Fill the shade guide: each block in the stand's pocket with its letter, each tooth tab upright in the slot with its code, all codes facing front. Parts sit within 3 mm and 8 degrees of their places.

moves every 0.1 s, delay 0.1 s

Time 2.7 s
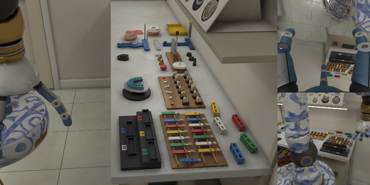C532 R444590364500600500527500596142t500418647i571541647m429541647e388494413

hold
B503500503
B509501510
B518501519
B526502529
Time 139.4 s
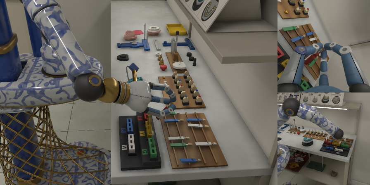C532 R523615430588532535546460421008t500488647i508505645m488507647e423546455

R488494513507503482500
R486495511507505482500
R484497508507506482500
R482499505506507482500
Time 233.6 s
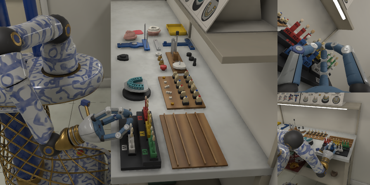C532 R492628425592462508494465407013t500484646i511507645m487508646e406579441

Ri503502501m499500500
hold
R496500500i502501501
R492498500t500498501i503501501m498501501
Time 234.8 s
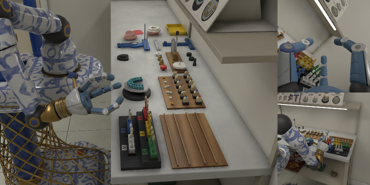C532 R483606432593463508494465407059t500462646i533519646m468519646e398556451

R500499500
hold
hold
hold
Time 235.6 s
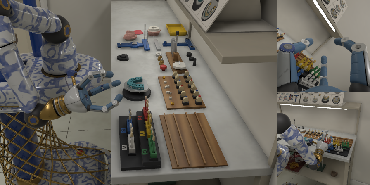C532 R483606432592462508494465407060t500462646i533519646m467519646e398556451

hold
hold
hold
hold
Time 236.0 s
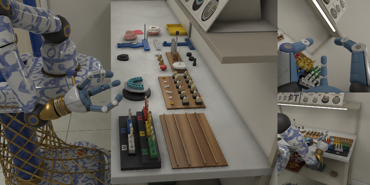C532 R483606432592462508494465407060t500462646i533519646m467519646e398556451

done
